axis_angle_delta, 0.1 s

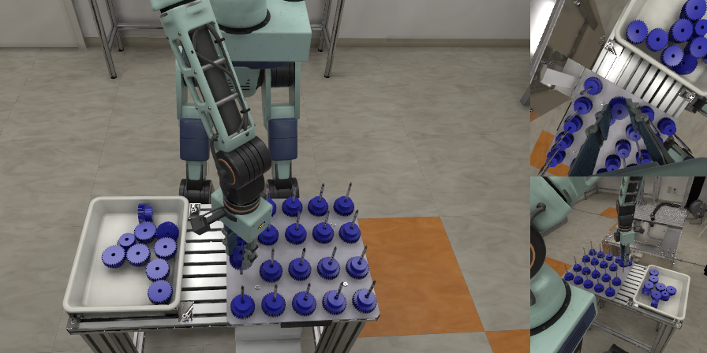R 514 -3 102, -1 -2 -100, -70 -72 2, 33. Base. Camera 958 -6 871, -64 6 -76, 5 100 4

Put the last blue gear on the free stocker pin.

position: 0.0 0.0 -3.8; rotation: -0.13 -0.99 0.09 0.3; gripper: 2.4
base: 0.0 0.0 0.0
